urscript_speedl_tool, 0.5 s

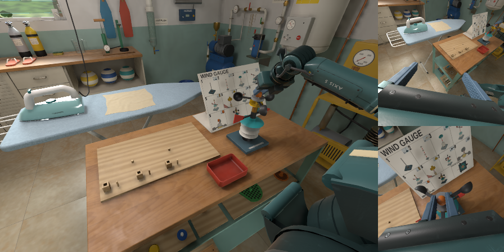R 279 273 612, -9 74 67, 99 0 13, 21. L -514 140 -31, 18 53 83, 96 9 -27, 110. Base. Head -35 36. Camera 531, 0 58 81, 100 0 0

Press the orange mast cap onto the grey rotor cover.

speedl(in_tool([0.000, 0.000, 0.000, 0.00, 0.01, 0.00]), a=5) # right
rq_move(161) # right
speedl(in_tool([0.000, 0.000, 0.000, 0.00, 0.00, 0.00]), a=5) # left
rq_move(0) # left
set_base([0.000, 0.000, 0.000])
set_head([0.00, 0.00])
